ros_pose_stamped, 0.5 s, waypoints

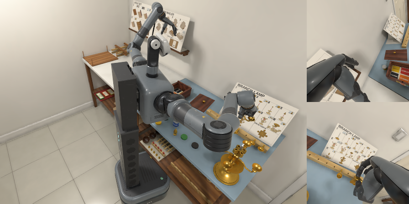R 518 -290 281, 1 3 -100, 99 14 2, 0, tips 17 35 107, 25 56 109, 6 45 63, -14 42 57. L 399 549 496, 0 0 -100, -98 20 -1, 96, tips 17 13 122, 29 -106 123, 6 -107 125, -18 -107 121. Base. Camera -265 -772 966, 31 71 -63, 93 -36 5
right_pose: {position: {x: 0.5179, y: -0.2900, z: 0.2814}, orientation: {x: -0.656, y: -0.755, z: -0.016, w: 0.004}}
right_gripper: {position: 0.0000}
right_thumb: {thumb_x: 0.0167, thumb_y: 0.0353, thumb_z: 0.1072}
right_index: {index_x: 0.0247, index_y: 0.0555, index_z: 0.1094}
right_middle: {middle_x: 0.0056, middle_y: 0.0451, middle_z: 0.0635}
right_ring: {ring_x: -0.0135, ring_y: 0.0424, ring_z: 0.0570}
left_pose: {position: {x: 0.3993, y: 0.5488, z: 0.4959}, orientation: {x: -0.633, y: 0.774, z: -0.002, w: 0.001}}
left_gripper: {position: 0.0960}
left_thumb: {thumb_x: 0.0169, thumb_y: 0.0127, thumb_z: 0.1219}
left_index: {index_x: 0.0291, index_y: -0.1060, index_z: 0.1235}
left_middle: {middle_x: 0.0056, middle_y: -0.1069, middle_z: 0.1246}
left_ring: {ring_x: -0.0180, ring_y: -0.1070, ring_z: 0.1210}
base: {forward: 0.0000, left: 0.0000, turn_left: 0.000}

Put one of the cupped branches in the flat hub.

right_pose: {position: {x: 0.4619, y: -0.2685, z: 0.3014}, orientation: {x: -0.404, y: -0.915, z: -0.009, w: 0.008}}
right_gripper: {position: 0.0001}
right_thumb: {thumb_x: 0.0204, thumb_y: 0.0527, thumb_z: 0.0978}
right_index: {index_x: 0.0237, index_y: 0.0371, index_z: 0.0967}
right_middle: {middle_x: 0.0056, middle_y: 0.0451, middle_z: 0.0634}
right_ring: {ring_x: -0.0133, ring_y: 0.0416, ring_z: 0.0575}
left_pose: {position: {x: 0.3990, y: 0.5482, z: 0.4952}, orientation: {x: -0.633, y: 0.774, z: -0.004, w: 0.002}}
left_thumb: {thumb_x: 0.0169, thumb_y: 0.0126, thumb_z: 0.1220}
base: {forward: 0.0001, left: 0.0000, turn_left: 0.000}
